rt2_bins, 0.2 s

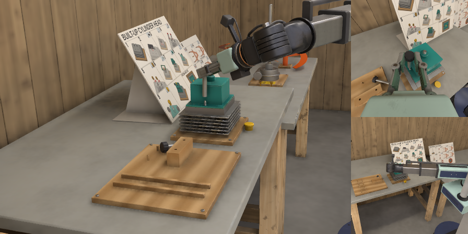R 556 505 171, 79 -45 -41, -49 -87 1, 22. Base. Camera 209 1633 446, 34 -88 -32, -94 -35 -4

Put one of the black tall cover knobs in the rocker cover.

0 128 128 122 128 130 128 255 128 128 128
